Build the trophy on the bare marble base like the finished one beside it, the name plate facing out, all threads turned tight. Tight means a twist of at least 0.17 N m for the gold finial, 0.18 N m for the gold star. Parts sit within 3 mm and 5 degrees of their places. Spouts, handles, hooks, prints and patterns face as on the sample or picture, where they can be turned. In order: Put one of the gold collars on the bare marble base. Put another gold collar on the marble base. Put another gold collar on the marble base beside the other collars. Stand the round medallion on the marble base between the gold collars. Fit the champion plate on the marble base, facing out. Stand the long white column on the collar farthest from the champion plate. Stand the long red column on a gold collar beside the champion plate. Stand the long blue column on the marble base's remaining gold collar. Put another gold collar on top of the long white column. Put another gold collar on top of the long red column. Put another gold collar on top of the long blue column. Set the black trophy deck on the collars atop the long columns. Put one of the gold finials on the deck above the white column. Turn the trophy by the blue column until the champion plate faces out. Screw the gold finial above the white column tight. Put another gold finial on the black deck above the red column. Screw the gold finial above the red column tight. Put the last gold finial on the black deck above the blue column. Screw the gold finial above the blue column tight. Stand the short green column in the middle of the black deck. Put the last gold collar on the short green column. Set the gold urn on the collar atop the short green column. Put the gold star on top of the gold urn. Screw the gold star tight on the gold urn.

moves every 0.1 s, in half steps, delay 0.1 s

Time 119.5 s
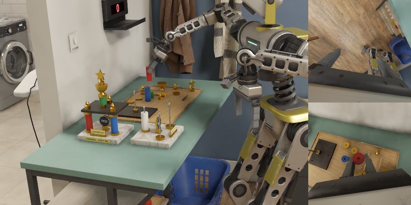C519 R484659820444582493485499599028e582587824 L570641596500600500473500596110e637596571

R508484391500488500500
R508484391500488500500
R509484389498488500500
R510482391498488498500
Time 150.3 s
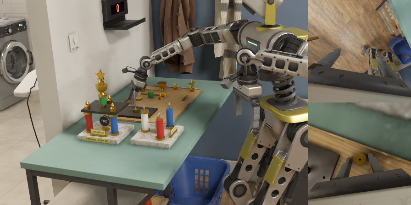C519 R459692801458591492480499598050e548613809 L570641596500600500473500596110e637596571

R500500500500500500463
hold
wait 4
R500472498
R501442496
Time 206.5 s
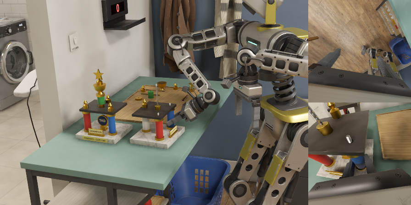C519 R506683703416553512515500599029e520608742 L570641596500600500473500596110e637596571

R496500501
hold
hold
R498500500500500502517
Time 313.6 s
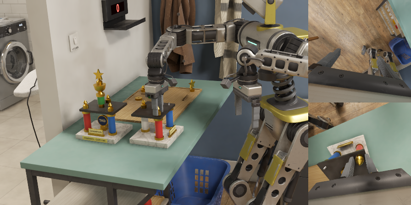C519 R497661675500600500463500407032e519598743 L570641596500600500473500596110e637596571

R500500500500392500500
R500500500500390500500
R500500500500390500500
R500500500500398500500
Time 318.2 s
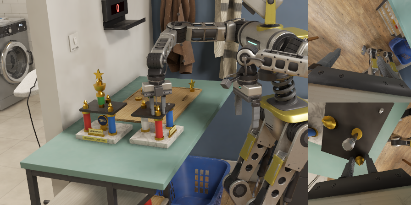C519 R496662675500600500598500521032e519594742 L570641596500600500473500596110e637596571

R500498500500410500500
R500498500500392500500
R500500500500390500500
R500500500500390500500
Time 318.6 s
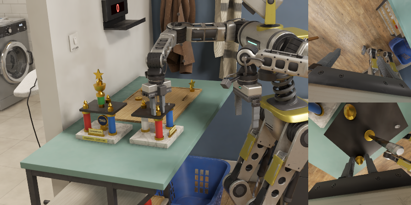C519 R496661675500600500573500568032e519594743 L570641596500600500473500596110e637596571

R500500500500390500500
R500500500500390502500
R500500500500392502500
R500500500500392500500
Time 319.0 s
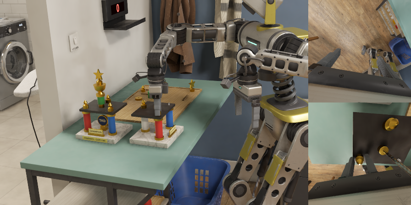C519 R496661675500600500500500600032e519596743 L570641596500600500473500596110e637596571

R500500500500390500500
R500500500500390500500
R500500500500390500500
R500500500500390500500e500498502
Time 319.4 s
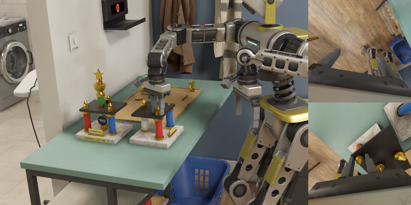C519 R497661675500600500427500569032e519596743 L570641596500600500473500596110e637596571

R500500500500390500500
R500500500500392500500
R500502500500392500500
R500500500500390500500
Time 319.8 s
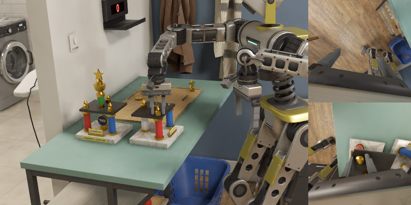C519 R497661675500600500400500494032e519597743 L570641596500600500473500596110e637596571

R500500500500390500500
R500500500500390500500
R500500500500390500500
R500500500500390500500
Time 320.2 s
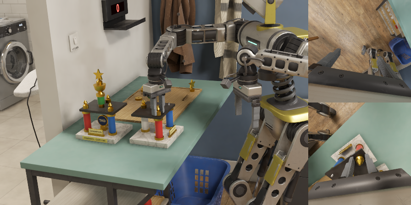C519 R497661675500600500436500423032e519598743 L570641596500600500473500596110e637596571

R500500500500390500500
R500500500500392500500
R500500500500392500500
R500500500500390500500
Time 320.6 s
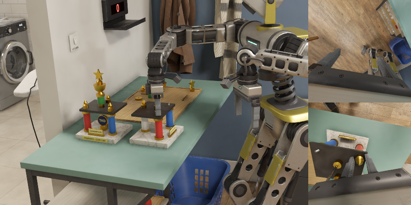C519 R497661675500600500513500401032e519598743 L570641596500600500473500596110e637596571

R500500500500398500500
R500500500500436500500
R500500500500476500500
hold
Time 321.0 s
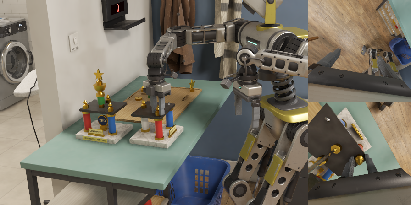C519 R497661675500600500572500431032e519599743 L570641596500600500473500596110e637596571

R500500500500500500468
hold
hold
hold
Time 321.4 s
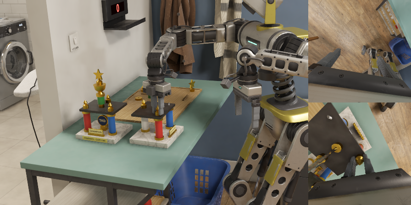C519 R496661675500600500574500432023e519599743 L570641596500600500473500596110e637596571

R500500500500508500500
R500500500500546500500
R500500500500586500500
R500500500500606500500e500492498
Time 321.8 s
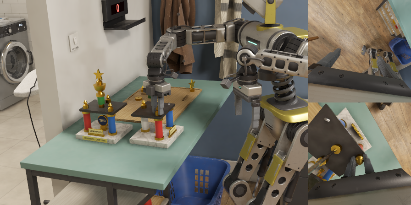C519 R496661675500600500563500423023e519599743 L570641596500600500473500596110e637596571

R500500500500610500500
R500500500500610500500
R500500500500610500500
R500500500500610500500
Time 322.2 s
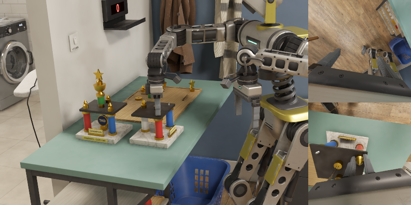C519 R496661675500600500488500401023e519598743 L570641596500600500473500596110e637595571

R500500500500610500500
R500500500500610500500
R500500500500610500500
R500500500500610500500e500492498 Le500502500
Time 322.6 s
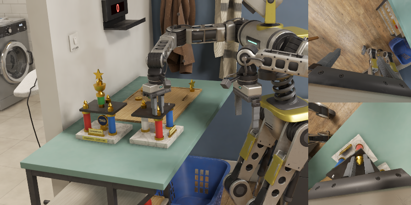C519 R496661675500600500419500441023e519598743 L570641596500600500473500596110e637595571

R500500500500608498500
R500500500500608500500
R500500500500610500500
R500500500500610500500
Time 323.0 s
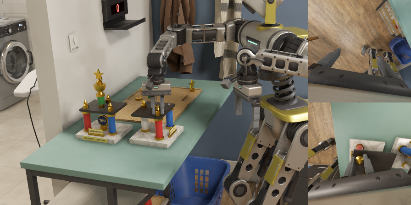C519 R496661675500600500402500518023e519597743 L570641596500600500473500596110e637596571

R500500500500610500500
R500500500500610500500
R500500500500610500500e502490498
R500500500500610500500 Le500504500
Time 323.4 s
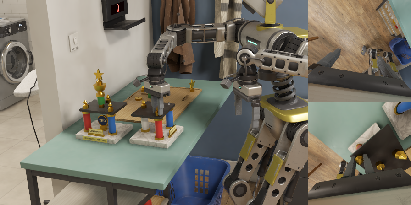C519 R496661675500600500446500584023e519596743 L570641596500600500473500596110e637596571

R500500500500610500500
R500500500500610500500
R500500500500610500500
R500500500500610500500
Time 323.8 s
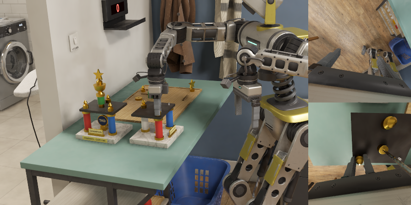C519 R496661675500600500525500597023e519594742 L570641596500600500473500596110e636596571

R500500500500608500500
R500500500500598500500
R500500500500584500500
R500500500500560500500
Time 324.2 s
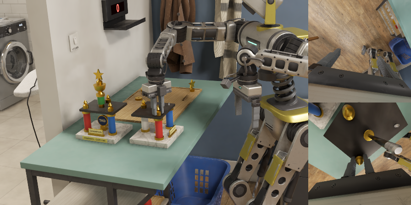C519 R496661675500600500586500551023e519593742 L570641596500600500473500596110e637596571

R500500500500536500510
R500500500500518500509
hold
hold
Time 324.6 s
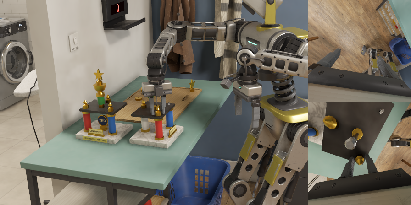C519 R496661675500600500598500521033e519592742 L570641596500600500473500596110e637596571

hold
hold
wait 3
R500502500500454500500
R500502500500410500500
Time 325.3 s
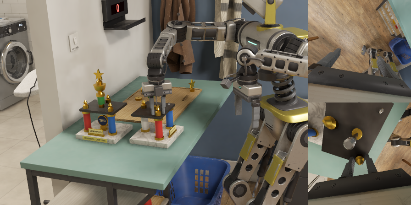C519 R496661675500600500598500521032e519592742 L570641596500600500473500596110e637596571

R500500500500392500500
R500500500500390500500
R500500500500390500500
R500500500500390500500
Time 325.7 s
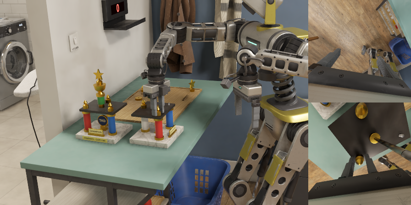C519 R497662675500600500558500581032e519594742 L570641596500600500473500596110e637596571

R500500500500390500500
R500500500500392500500
R500500500498392500500
R500500500500390500500
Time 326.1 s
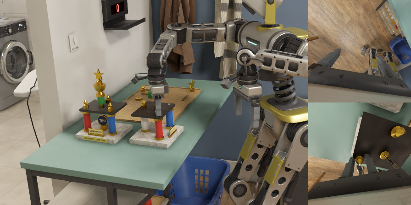C519 R497662675500600500480500598032e519595742 L570641596500600500473500596110e637596571

R500500500500390500500
R500500500500390500500
R500500500500390500500
R500500500500390500500
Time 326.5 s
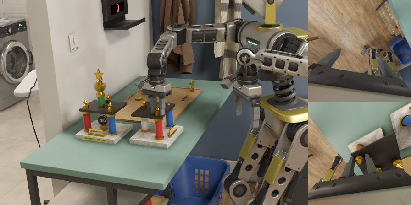C519 R496662675500600500415500553032e519596743 L570641596500600500473500596110e637596571

R500500500500390500500
R500500500500392500500
R500500500500392500500
R500500500500390500500
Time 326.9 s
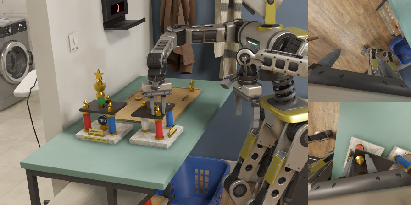C519 R497662675500600500403500474032e519597743 L570641596500600500473500596110e637596571

R500500500500390500500
R500500500500390500500
R500500500500390500500
R500500500500390500500
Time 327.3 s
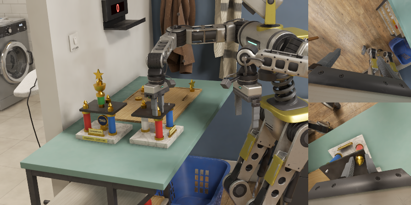C519 R497662675500600500453500412032e519598743 L570641596500600500473500596110e637596571

R500500500500392500500
R500500500500392500500
R500500500500390500500
R500500500500398500500
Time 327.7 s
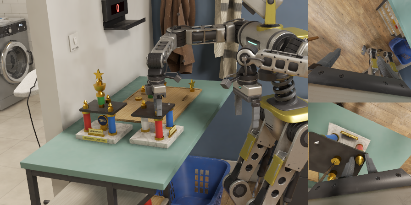C519 R496662675500600500532500405032e519599743 L570641596500600500473500596110e637596571

R500500500500436500500
R500500500500476500500
hold
R500500500500500500468
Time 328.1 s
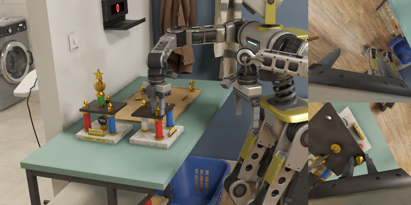C519 R497662675500600500574500432032e519599743 L570641596500600500473500596110e637596571

hold
hold
hold
R500500500500508500500
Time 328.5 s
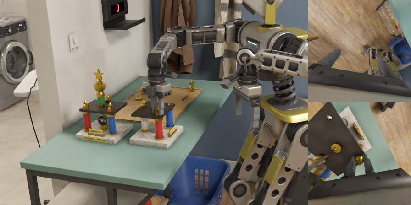C519 R496662675500600500574500432023e519599743 L570641596500600500473500596110e637596571

R500500500500546500500e498492498
R500500500500584500500
R500500500500602500500
R500500500500606500500
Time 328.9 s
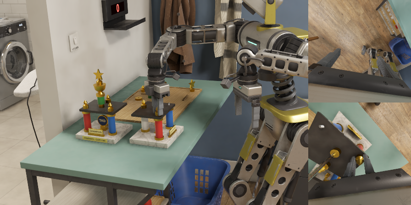C519 R496662675500600500548500412023e519598743 L570641596500600500473500596110e637596571

R500500500500606500500
R500500500500606500500
R500500500500606500500
R500500500500608500500
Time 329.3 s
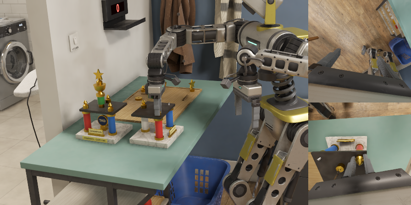C519 R496662675500600500472500404023e519598743 L570641596500600500473500596110e637596571

R500500500500608500500
R500500500500606500500
R500500500500606500500e500494500
R500500500500606500500
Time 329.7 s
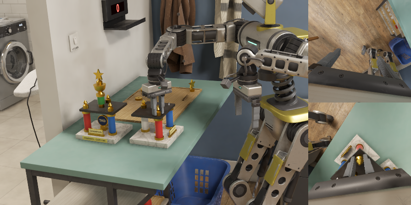C519 R496662675500600500412500453023e519598743 L570641596500600500473500596110e637596571

R500500500500606500500
R500500500500608500500
R500500500500608500500
R500500500500608500500e500492500 Le500502500
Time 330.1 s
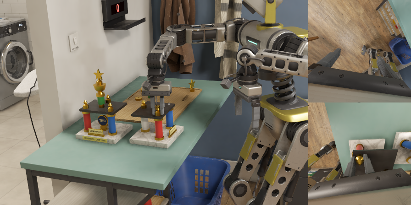C519 R496662675500600500405500530023e519597743 L570641596500600500473500596110e637595571

R500500500500608500500
R500500500500606500500
R500500500500598500500
R500500500500584500500
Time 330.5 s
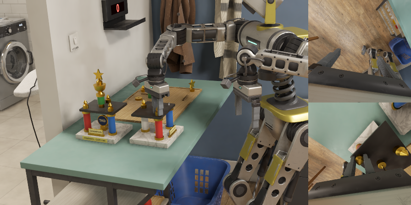C519 R496662675500600500454500589023e519596743 L570641596500600500473500596110e637596571

R500500500500560500500
R500500500500538500500
R500500500500518500500
hold
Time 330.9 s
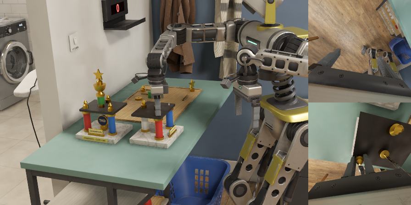C519 R496662675500600500499500600023e519596743 L570641596500600500473500596110e637596571

hold
R500500500500502500510
R500500500500502500509
hold
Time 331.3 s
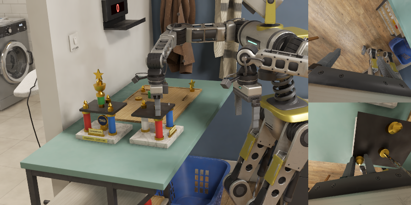C519 R496662675500600500501500600033e519596743 L570641596500600500473500596110e637596571

hold
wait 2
R500472500
R500442500
R500416500
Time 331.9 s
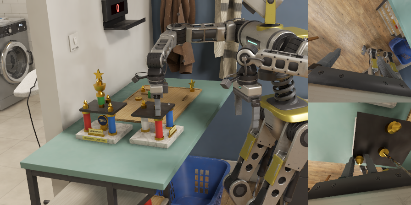C519 R496660675500600500502500600032e519595743 L570641596500600500473500596110e637596571

R501402504
R498398517
R496406536500502502500
R490434566499504504500
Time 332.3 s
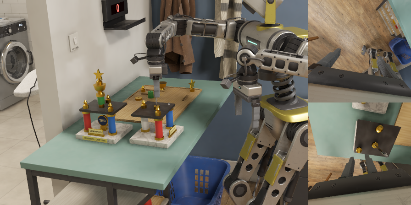C519 R496640676500600500502500600032e520585745 L570641596500600500473500596110e637596571

R488466591499504506500
R485490606501506506500e512488596
R486500608501506506500
R485506606501506506500
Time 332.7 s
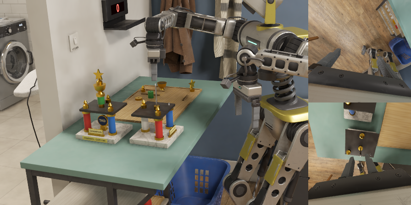C519 R494630694495600500505501600032e522580762 L570641596500600500473500596110e637596571

R485506606501506506500
R486506608502506508500
R486506608502506508500
R486506608501506506500
